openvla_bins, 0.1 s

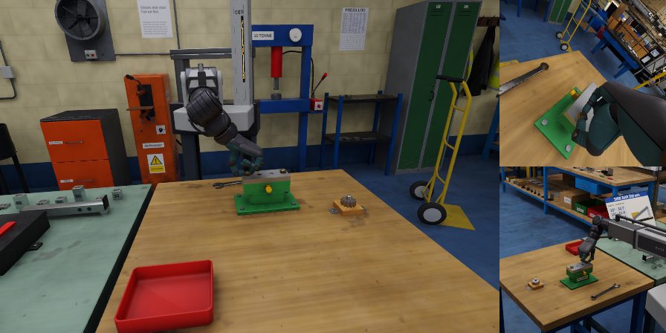R -6 28 770, 2 94 35, 94 -13 31, 0, tips 18 34 104, 19 61 104, 7 32 71, -8 28 66, -17 31 57. Base. Camera 394, -2 -93 -36

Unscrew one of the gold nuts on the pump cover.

128 127 129 128 97 116 0 128 128 128 128 128 128 128 128 128 128 128 128 128 128 128 128 128 128
